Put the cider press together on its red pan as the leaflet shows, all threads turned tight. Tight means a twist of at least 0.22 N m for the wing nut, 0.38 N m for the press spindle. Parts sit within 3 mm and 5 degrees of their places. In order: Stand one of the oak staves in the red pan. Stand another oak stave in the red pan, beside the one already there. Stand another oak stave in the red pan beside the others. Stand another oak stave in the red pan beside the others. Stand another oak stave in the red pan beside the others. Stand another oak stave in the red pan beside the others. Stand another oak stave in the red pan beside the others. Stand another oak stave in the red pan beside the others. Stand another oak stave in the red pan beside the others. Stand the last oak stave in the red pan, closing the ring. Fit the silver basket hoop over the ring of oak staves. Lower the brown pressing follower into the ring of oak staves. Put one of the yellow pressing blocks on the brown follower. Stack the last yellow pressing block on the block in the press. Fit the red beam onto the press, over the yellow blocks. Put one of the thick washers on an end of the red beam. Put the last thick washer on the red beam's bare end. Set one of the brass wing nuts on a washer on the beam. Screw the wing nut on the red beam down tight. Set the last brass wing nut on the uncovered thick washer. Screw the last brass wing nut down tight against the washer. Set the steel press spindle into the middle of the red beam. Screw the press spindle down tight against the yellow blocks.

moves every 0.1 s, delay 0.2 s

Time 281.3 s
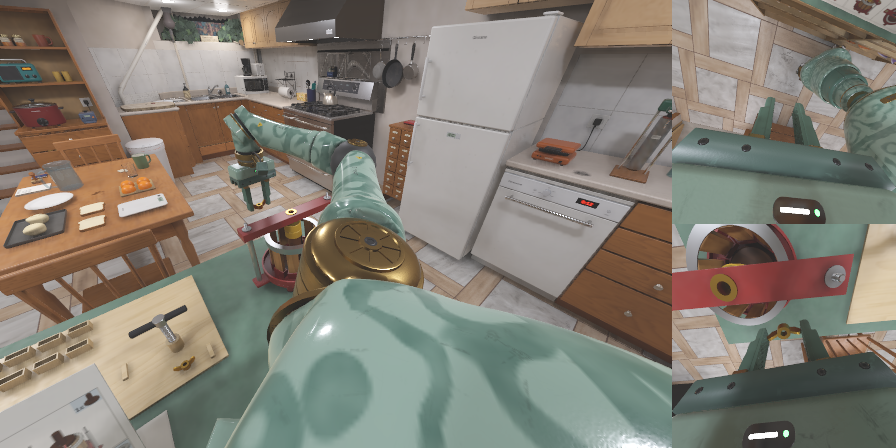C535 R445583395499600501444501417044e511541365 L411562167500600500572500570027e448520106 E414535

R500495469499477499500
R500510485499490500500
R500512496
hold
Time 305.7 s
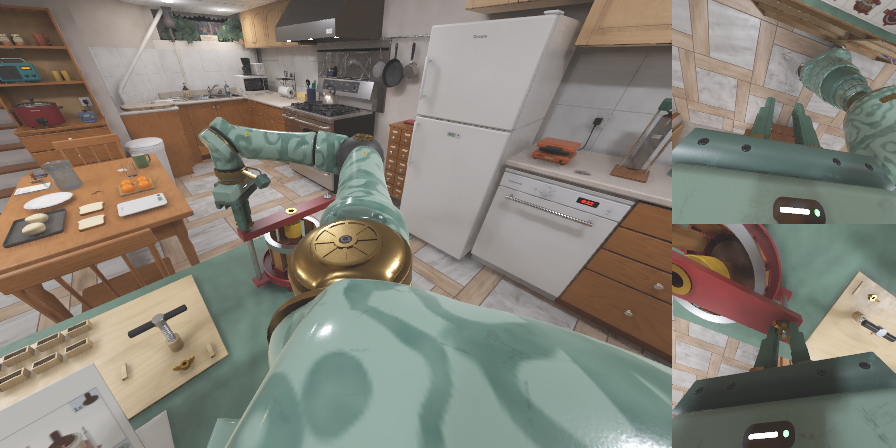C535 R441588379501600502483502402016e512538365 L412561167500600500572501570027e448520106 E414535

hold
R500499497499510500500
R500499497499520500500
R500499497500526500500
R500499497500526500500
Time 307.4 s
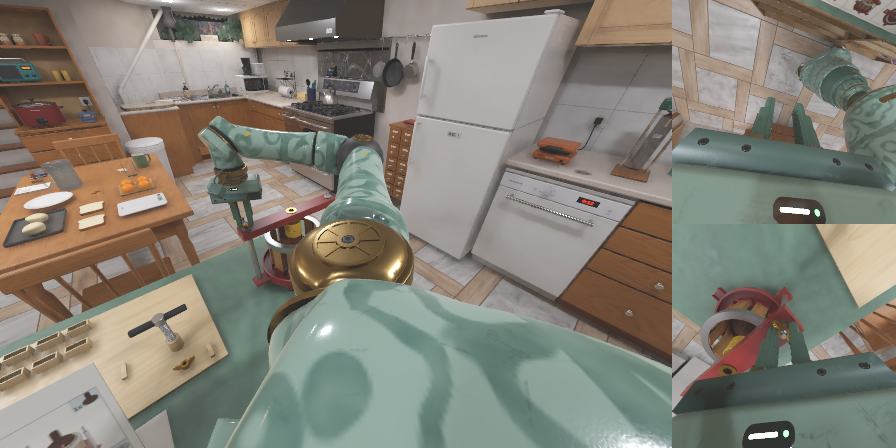C535 R441588379501600501400501493016e511539365 L412561167500600500572501570027e448520106 E414535

R500499497499527500500
R500499497499527500500
R500499497499526500500
R500499497499526500500
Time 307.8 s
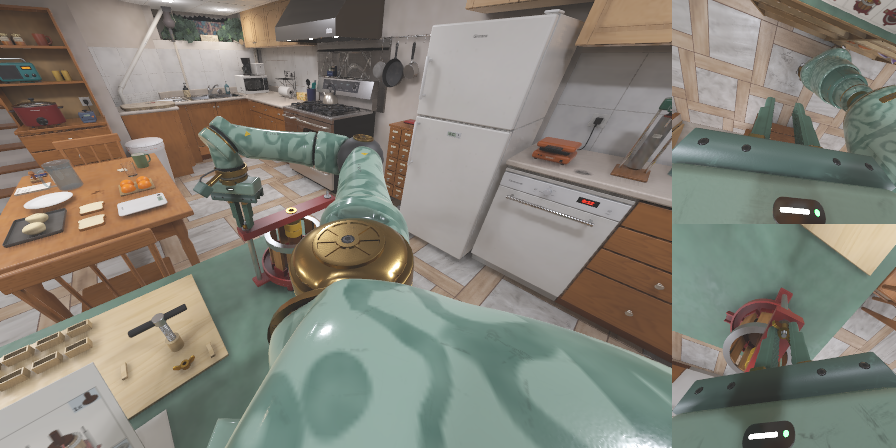C535 R441588379501600501405501530016e512539365 L412561167500600500572501570027e448520106 E414535

R500499497499527499500
R500499497499527499500
R500499497500527500500e500503501
R500499497500526500500
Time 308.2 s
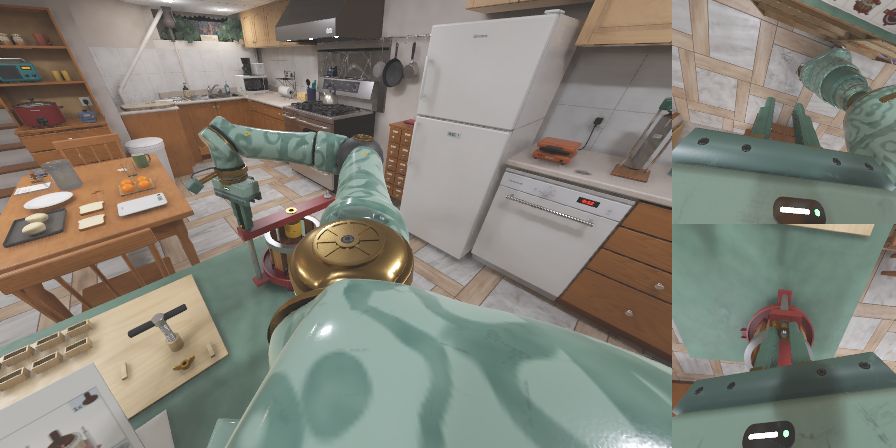C535 R441588379501600501420501559016e511539365 L412561167500600500572501570027e448520106 E414535

R501499497499520500500
R501499497499513500500
R501499499500500500500
hold
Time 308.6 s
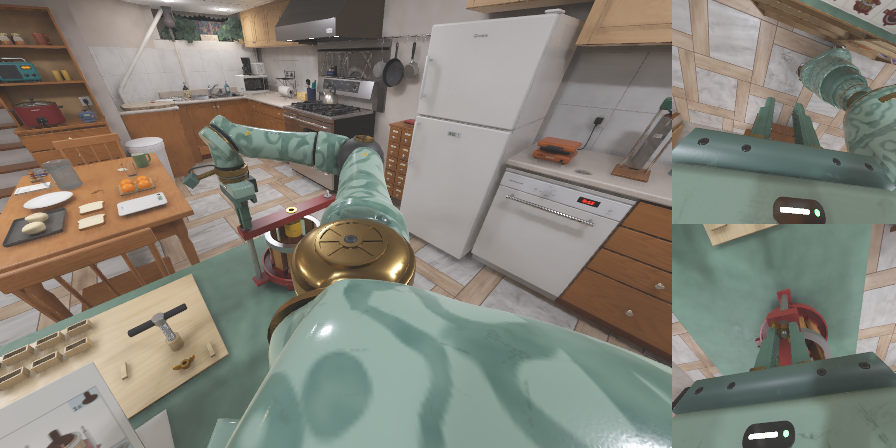C535 R442588379501600501439500579016e512539365 L412560167500600500572500570027e449519106 E414535

hold
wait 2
R500499499500502500500
R500499499500505500500
R501499499500507500500
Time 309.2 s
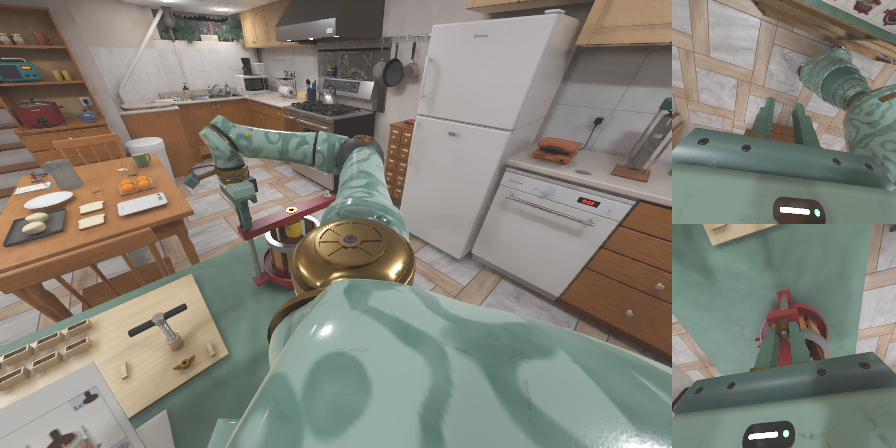C535 R442588379501600501436500577016e512539365 L412560167500600500572500570027e449519106 E414535

R501499499500508500500
R501499499500507500500
hold
R501499499499503500500
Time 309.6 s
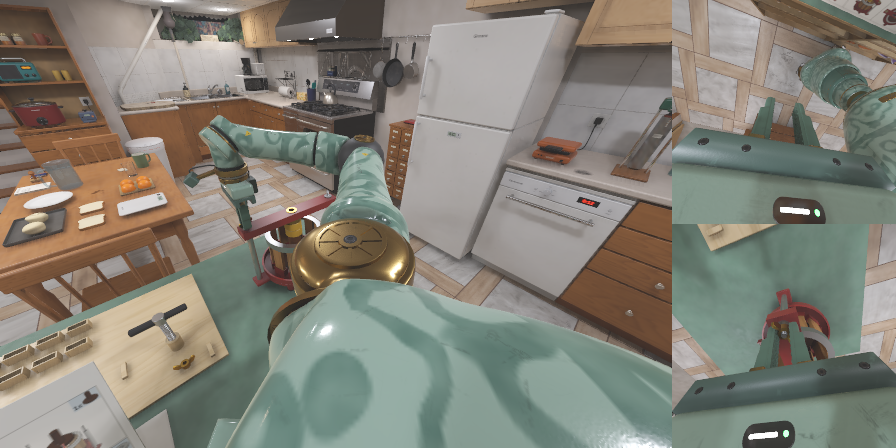C535 R442588379501600501443499582016e512539365 L412561167500600500572500570027e449519106 E414535

R501499499499503500500
R501499499500504500500
R501499499500504499500
hold
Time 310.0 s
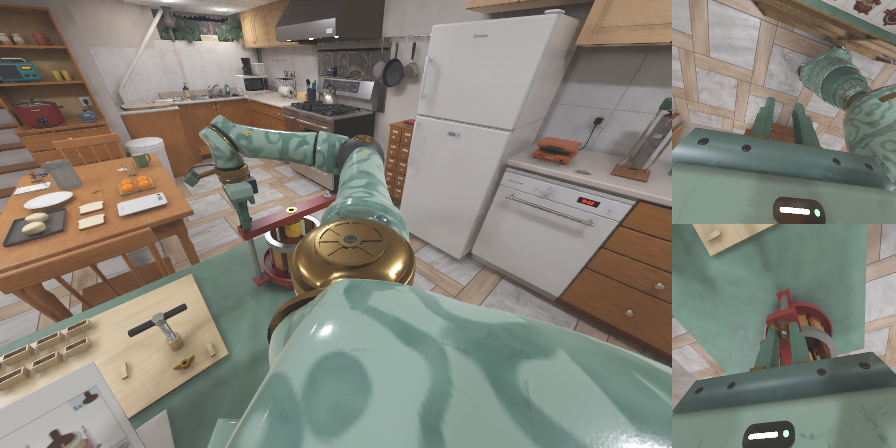C535 R442588379500600501446499584016e512539365 L412560167500600500572500570027e449519106 E414535

R501499499500503500500
R501499499500504500500
hold
R501499499499503500500
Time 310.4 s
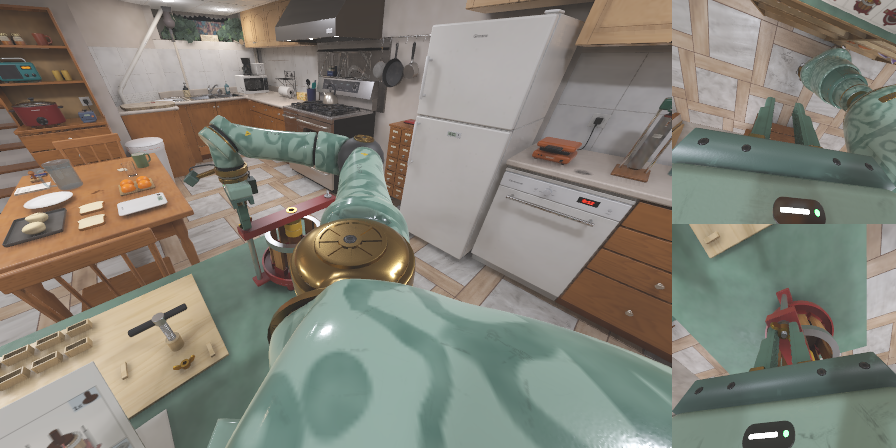C535 R442588379501600501449499586016e512539365 L412560167500600500572500570027e449519106 E414535

R501499499499504500500
hold
R501499499500503500500
R501499499500504500500
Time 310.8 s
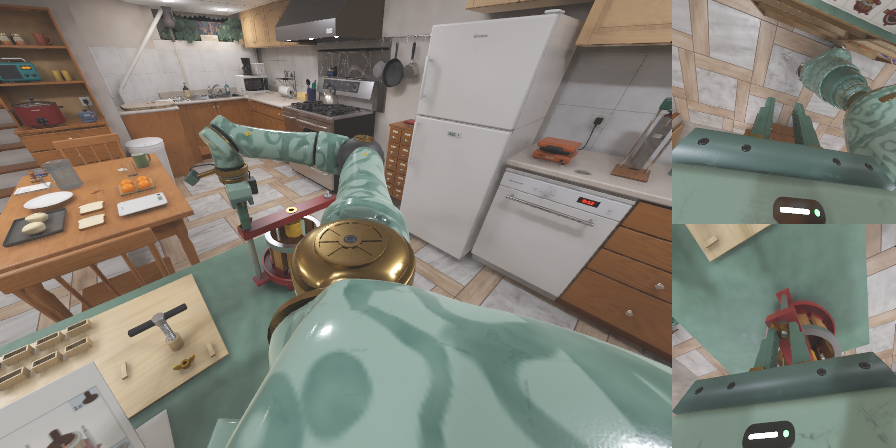C535 R442588379500600501452499588016e512539365 L412561167500600500572500570027e449519106 E414535

hold
R501499499500504500500
hold
R501499499500504499500
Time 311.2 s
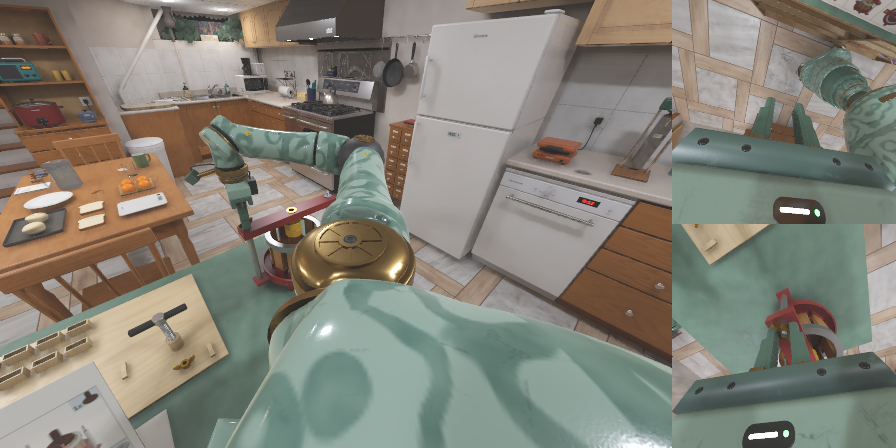C535 R442588379500600501454499589016e512539365 L412561167500600500572500570027e449519106 E414535

R501499499500504499500
R501499499500504500500
hold
R501499499499503500500
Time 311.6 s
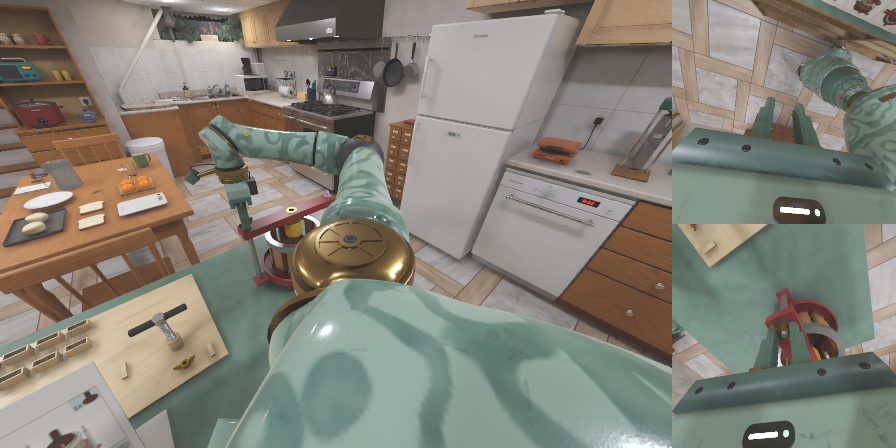C535 R442588379501600501457499590017e512539365 L412561167500600500572500570027e449519106 E414535

R501499499499504500500
R501499499500504500500
R501499499500504500500
R501499499500504500500
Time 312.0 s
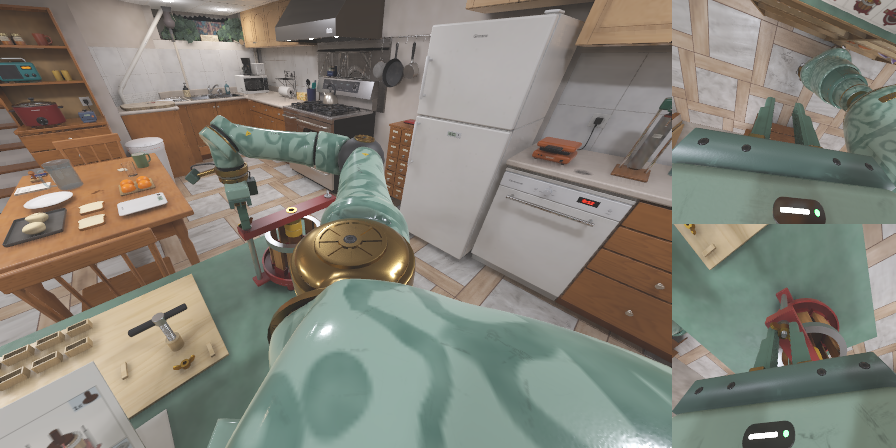C535 R442588379501600501460499592017e512539365 L412561167500600500572500570027e449519106 E414535

R501499499499504500500
R501499499499504500500
R501499499500504500500
R501499499500504500500
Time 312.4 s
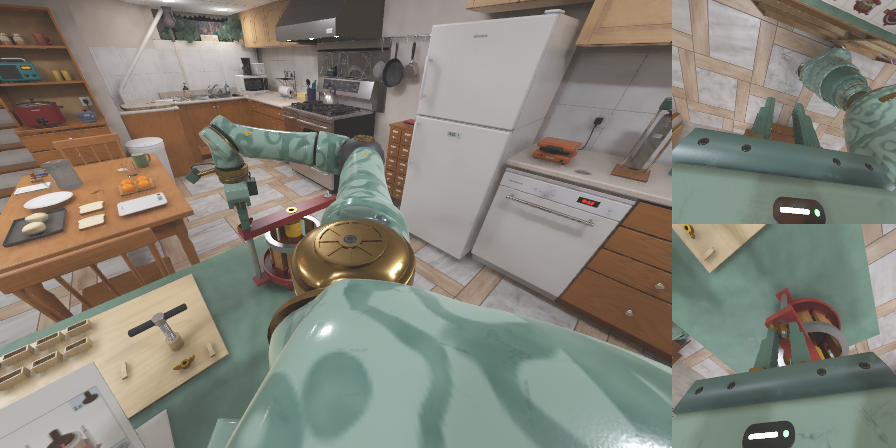C535 R442588379500600501463499593017e512539365 L412561167500600500572500570027e449519106 E414535

R501499499500504499500
R501499499500504499500
R500499499500504500500
R500499499500504500500
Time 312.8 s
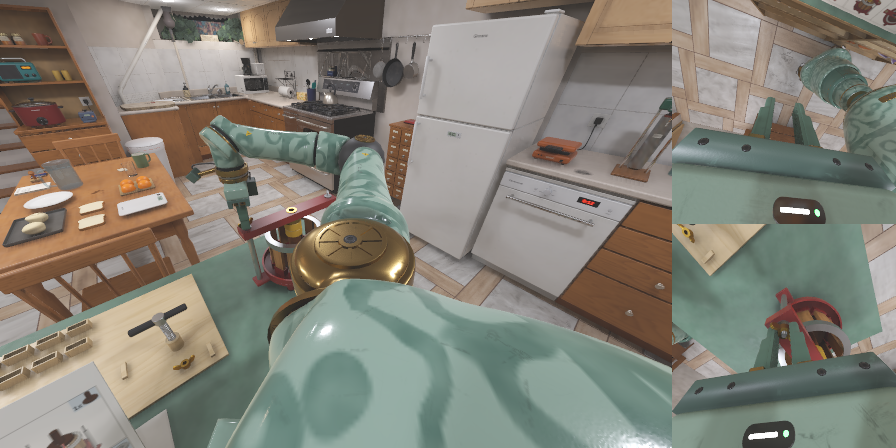C535 R442588379501600501466499594017e512539365 L412560167500600500572500570027e449519106 E414535

R501499499500500500500
hold
hold
R501499499500500500500
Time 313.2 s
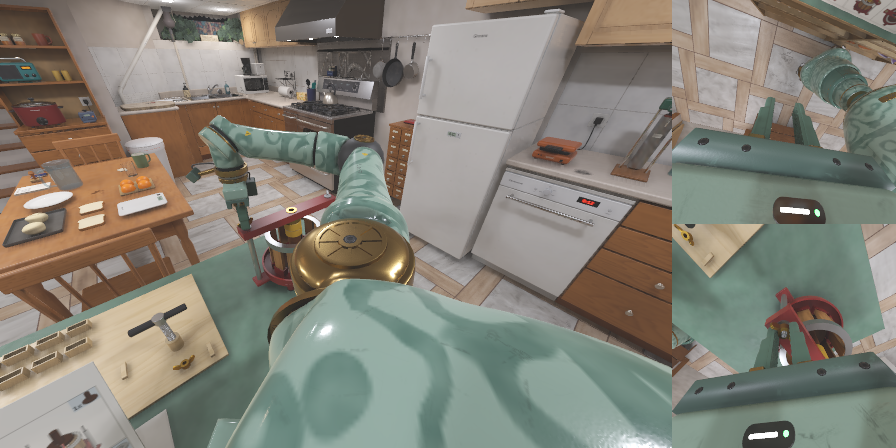C535 R442588379501600502467499594017e512539365 L412560167500600500572500570027e449519106 E414535

hold
hold
R500499499500503500500
R500499499500506500500
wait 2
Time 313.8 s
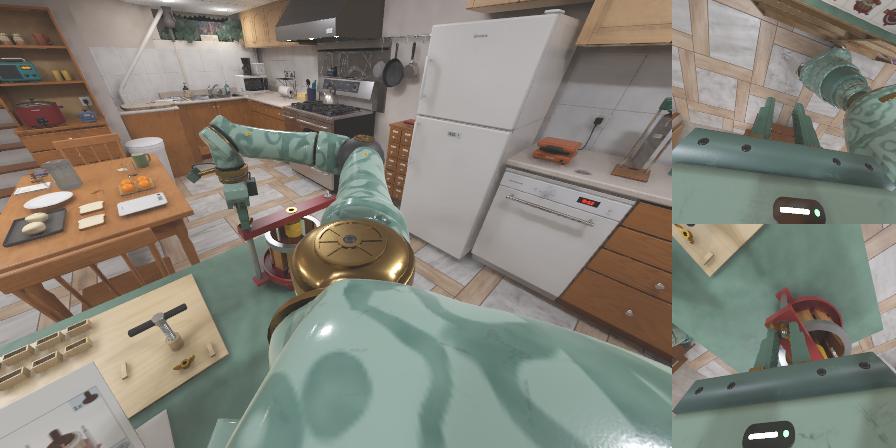C535 R442588379501600502469499595017e512539365 L412560167500600500572500570027e448519106 E414535

hold
R501499499500502500523
hold
hold
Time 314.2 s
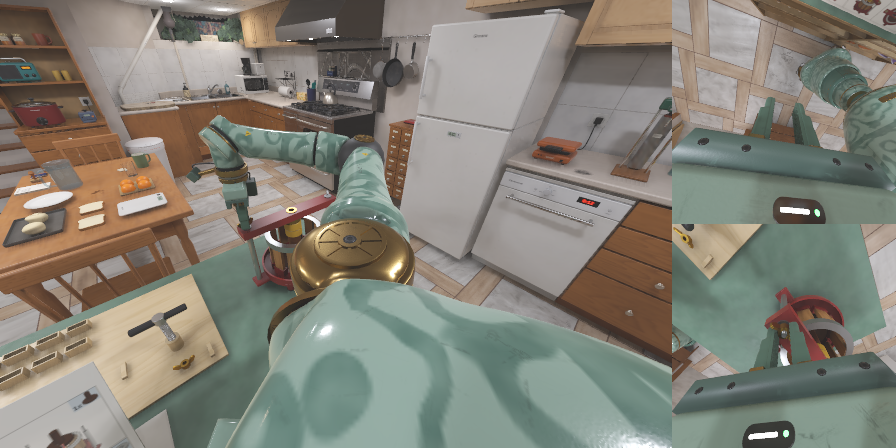C535 R442588379501600502470499595018e512539365 L412560167500600500572500570027e449519106 E414535

hold
R500495501
R500487500
R498477496500496500500
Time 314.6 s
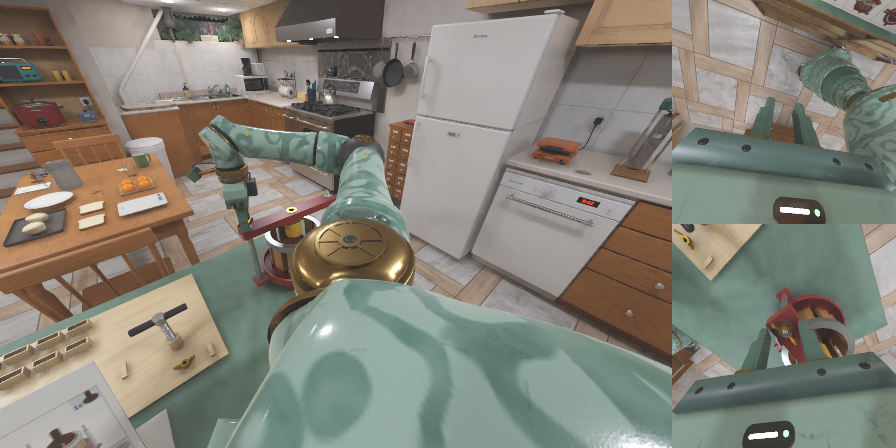C535 R442587379501600502472499596040e512539365 L412561167500600500572500570027e449519106 E414535

R494470488500488500500
R489479477500479500500
R485503467500469499500
R482522461500463499522
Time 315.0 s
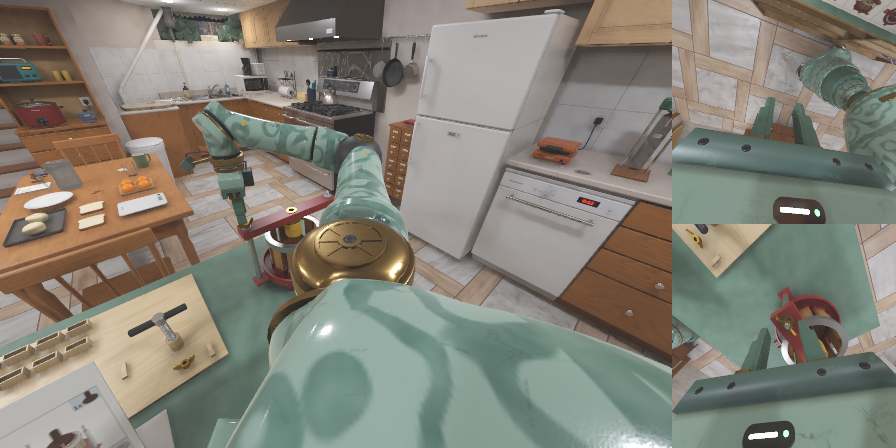C535 R440578376500600502461499592040e509538365 L412560167500600500572500570027e448519106 E414535

R480530459499461500500
R480531458499461500500
R481531458499461500500
R481531458499461500500
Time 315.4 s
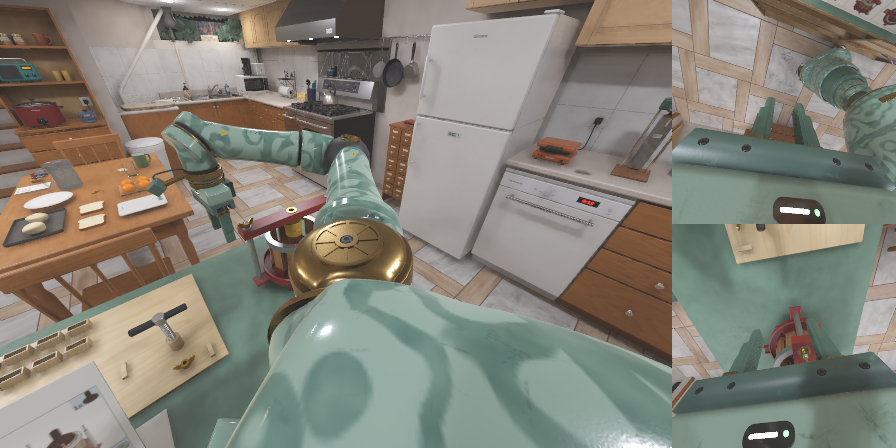C535 R431588357501600502416500554062e502540365 L412561167500600500572500570027e449519106 E414535

R480532458499460501500
R480532458499461501500
R480532459499461501500e466508493
R480533459499461501500e466511491
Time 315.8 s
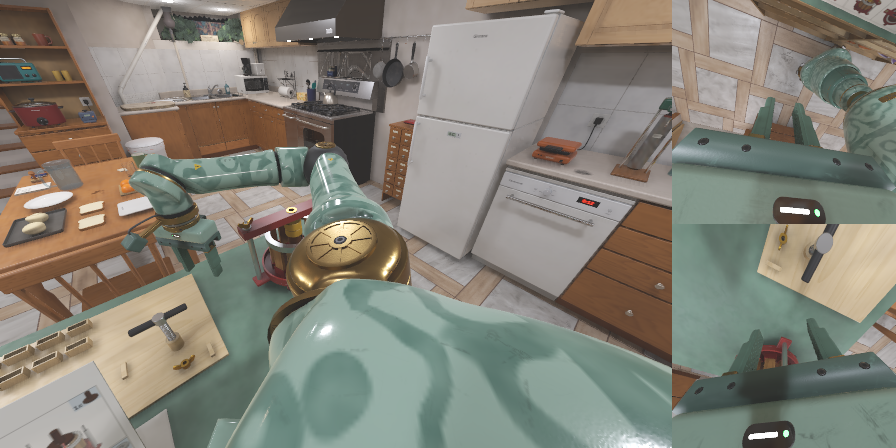C535 R423600342501600501400501507062e490544364 L412561167500600500572501570027e449519106 E414535

R480537460499462501500e464514488
R484543465499468501500
R488547475499477501500
R494543486499487501500
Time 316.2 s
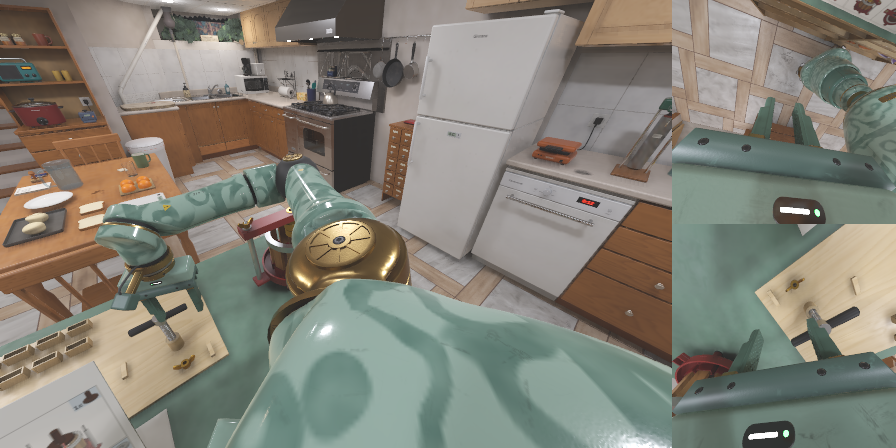C535 R415615325501600501412501453062e475550360 L412561167500600500572501570027e449519107 E414535

R498532495500494501500
R499518499
R500508500
hold
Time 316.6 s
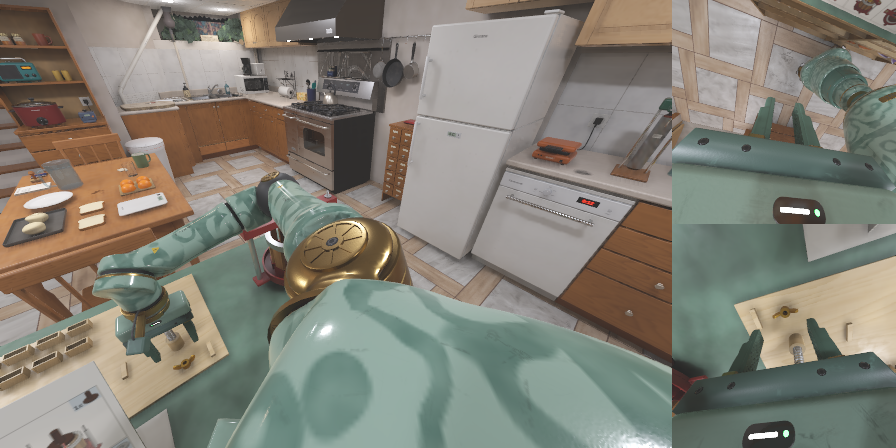C535 R412631320500600500421501438062e471555357 L412561167500600500572500570027e449519106 E414535

hold
hold
hold
R501506498
R502512496500501500500
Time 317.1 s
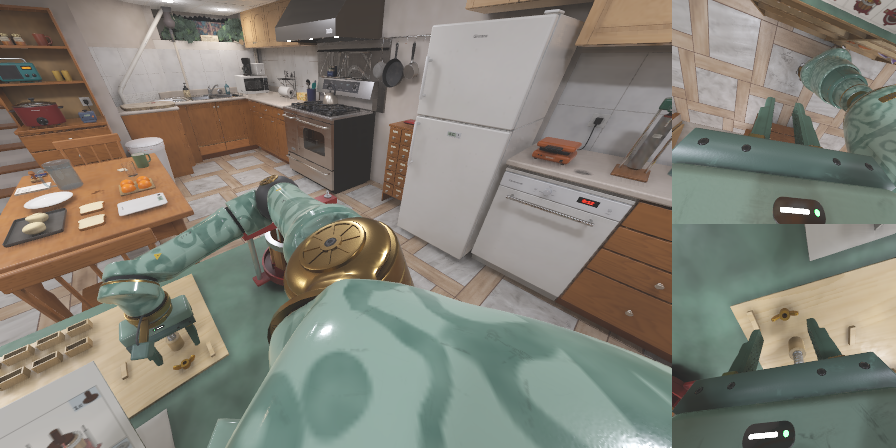C535 R412632320500600500421500439062e471556357 L412561167500600500572500570027e449519106 E414535

R502519495
R501522497
R500520498
R500514499
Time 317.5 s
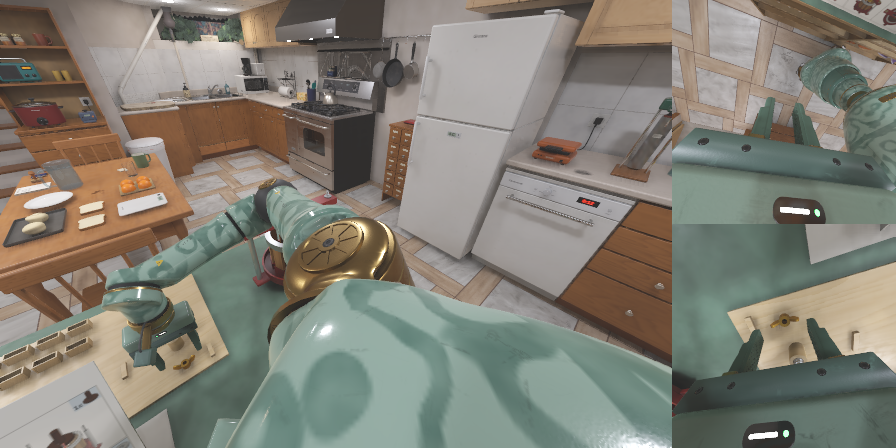C535 R413638319500600500421500439062e470559355 L412561167500600500572500570027e449519106 E414535

R501507500
R501502500
hold
R500499500500500500460
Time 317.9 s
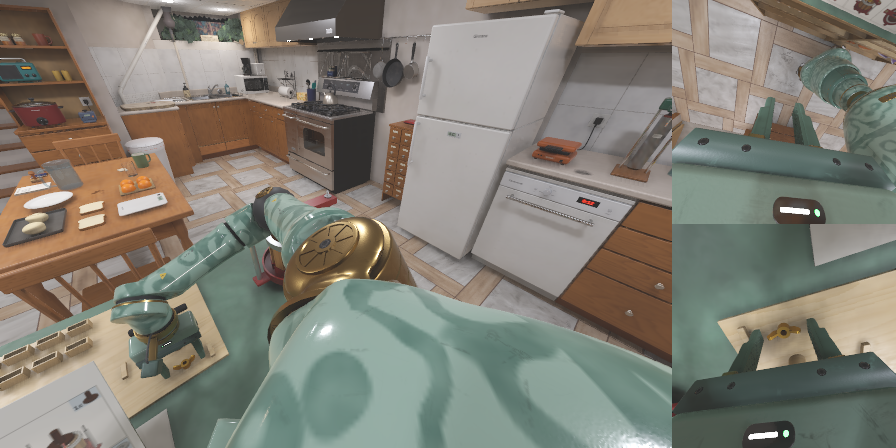C535 R413643318500600500421500439062e469561355 L412561167500600500572500570027e449519106 E414535

R500499500500500500460
R500499500500500500460
R500500500500500500490
R501500500500500500490
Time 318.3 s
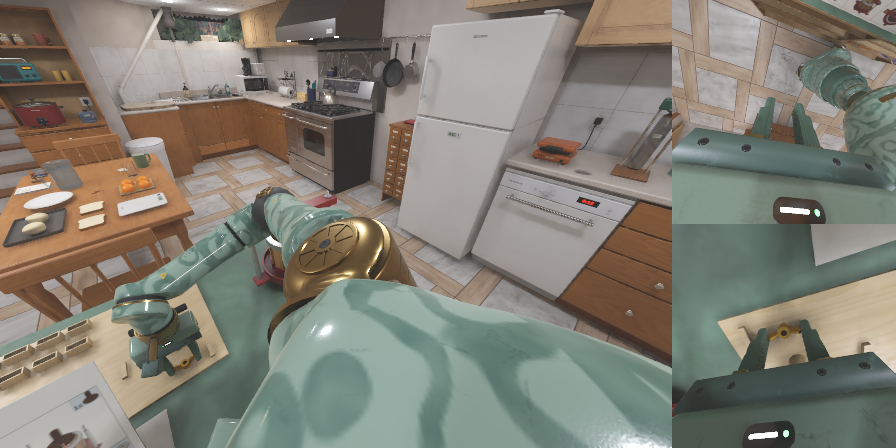C535 R413643318500600500421500439044e469561354 L412561167500600500572500570027e449519106 E414535

R501500499500500500490
hold
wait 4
R500491500
R501480501
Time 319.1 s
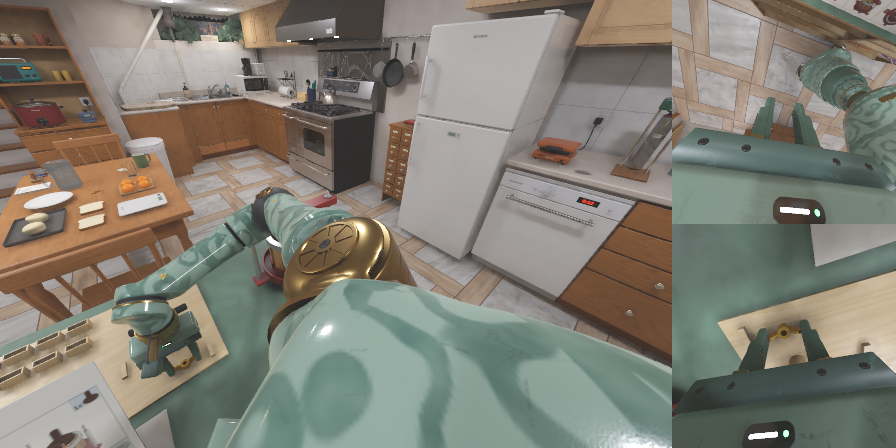C535 R413643318500600500421500439044e469561354 L412561167500600500572500570027e449519106 E414535

R505466505
R511458511
R524460523
R536466535
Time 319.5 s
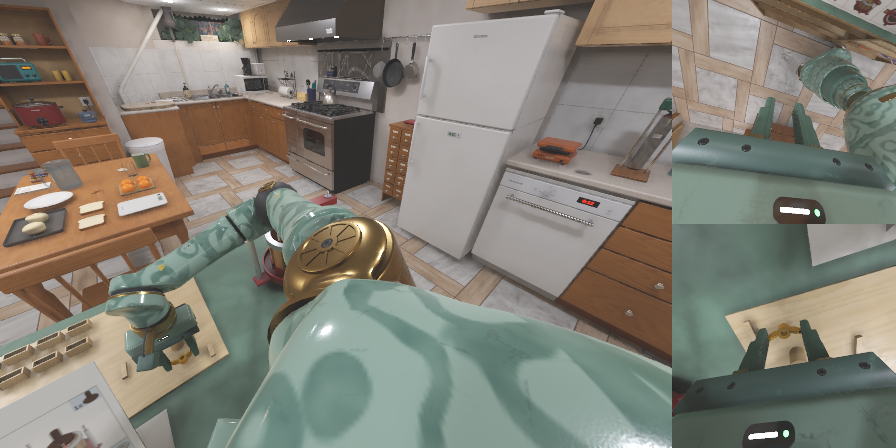C535 R414633320500600500421500439044e473555358 L412561167500600500572500570027e449519107 E414535

R543472542500501500500
R545473544
R546474544500501499500
R545474544500501499500
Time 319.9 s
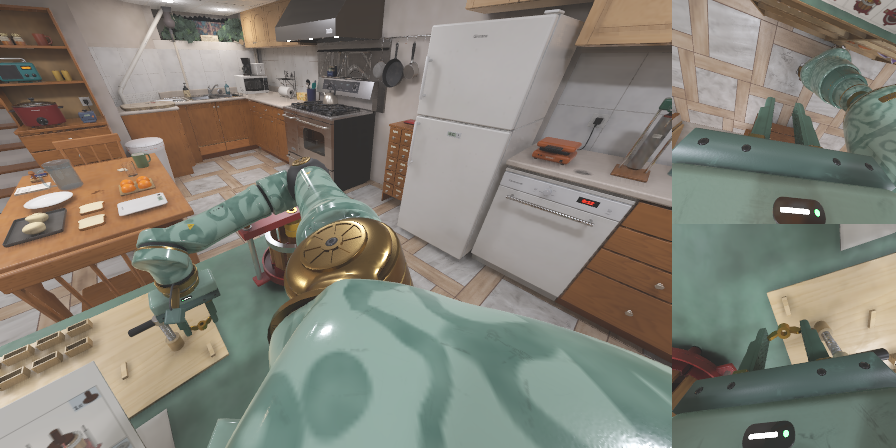C535 R429619334499600500420500440044e495545365 L412561167500600500572500570027e449519106 E414535

R544475544
R545475544500501500500e556482491
R545474544e553485487
R545474544500501500500
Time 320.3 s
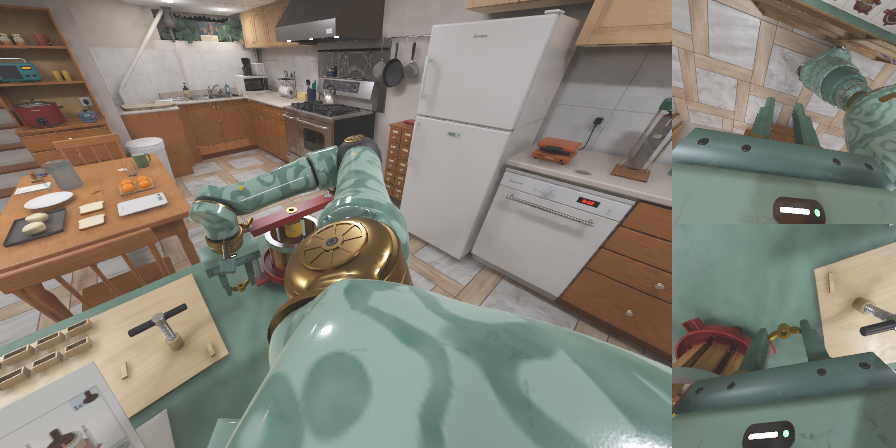C535 R447608352500600500420500441044e520536363 L412561167500600500572500570027e449519106 E414535

R544474545
R542474546500501499500
R540475547
R538475549501501500500e519489488
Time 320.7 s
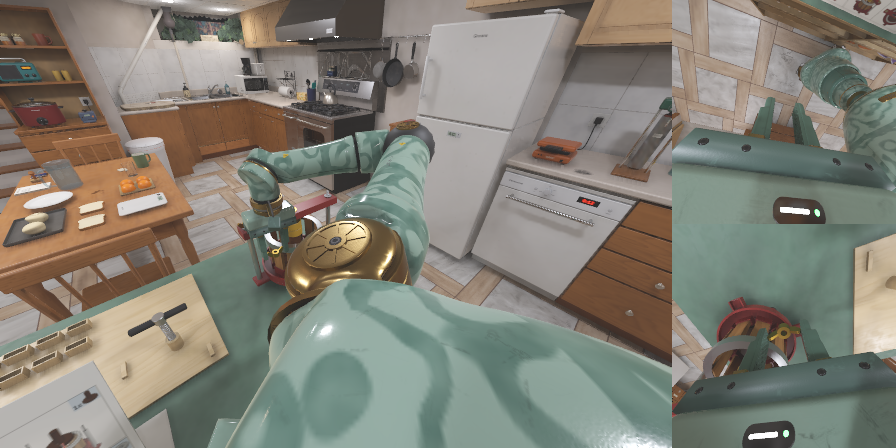C535 R468596372500600500419500442044e538529356 L412560167500600500572500570027e449519106 E414535

R534474552e511491492
R531474555501501500500e501490497
R528475557e492490502
R525476557501501500500
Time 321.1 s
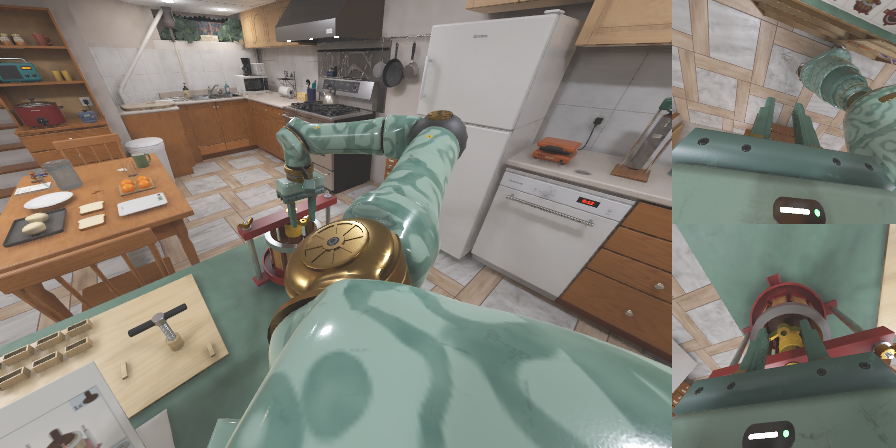C535 R483585394500600500418500443044e542524353 L412560167500600500572500570027e448519106 E414535

R522478553
R518482546
R512492532
R507501518
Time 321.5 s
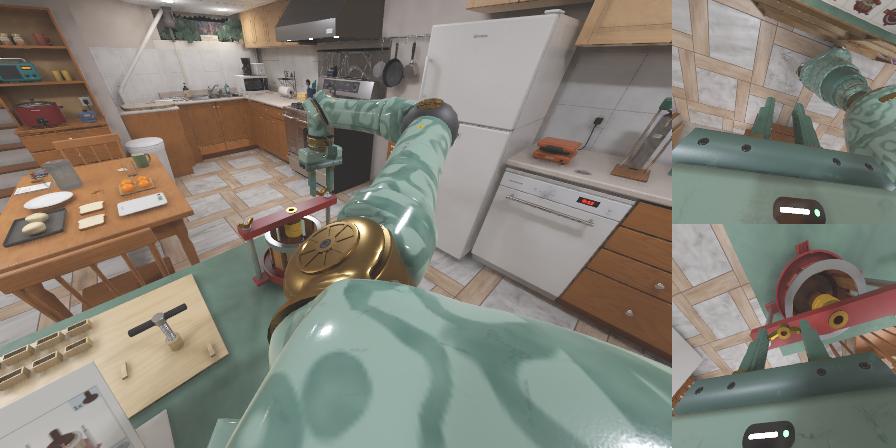C535 R492577413500600499417499444044e535521356 L412560167500600500572500570027e448519106 E414535

R503504508
hold
R500500500500501500500
hold
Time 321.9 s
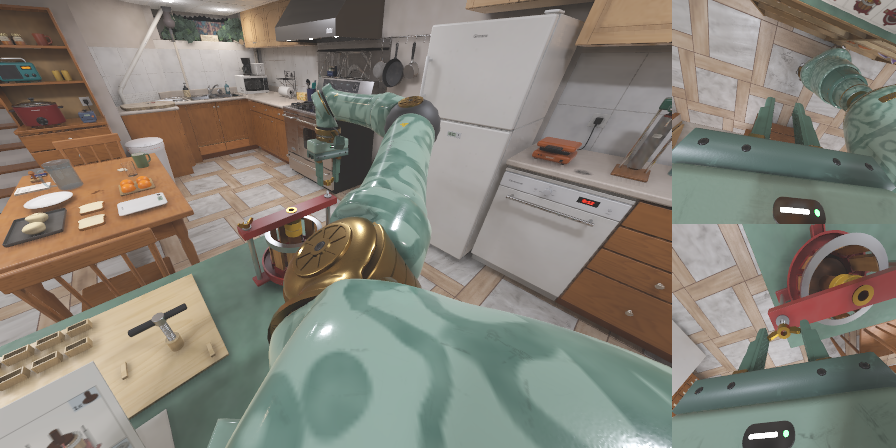C535 R495577420500600500417500444044e532522357 L412560167500600500572500570027e449519106 E414535

hold
hold
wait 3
R500504502
R499509505501500499500
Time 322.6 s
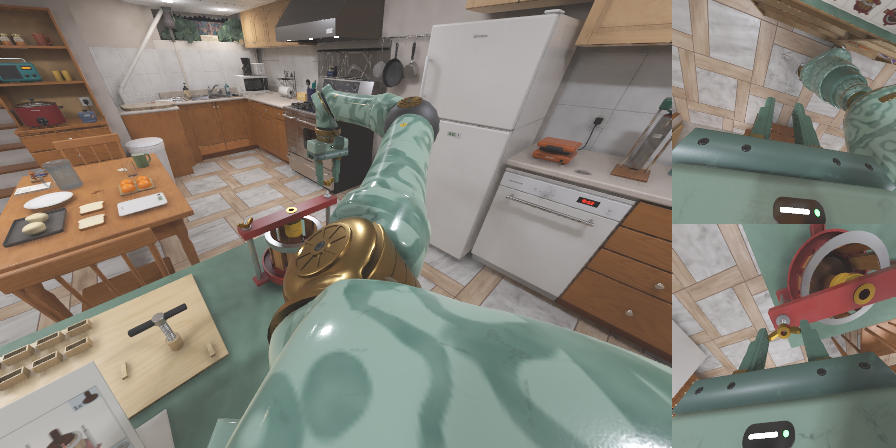C535 R495577420500600500417500444044e532522358 L412560167500600500572500570027e449519106 E414535

R499511505
R499510504
R500506502500500499500
hold
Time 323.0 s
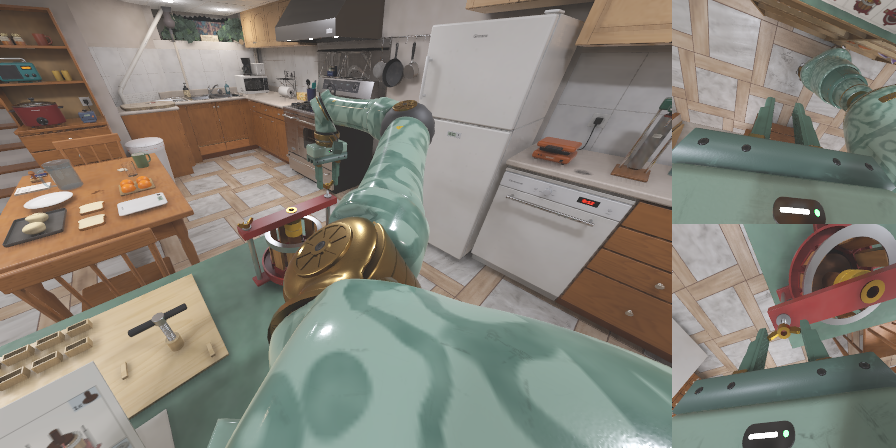C535 R495581421501600501417501444044e530524359 L412560167500600500572500570027e449519106 E414535

hold
R500499500
hold
R500500500
R500501500
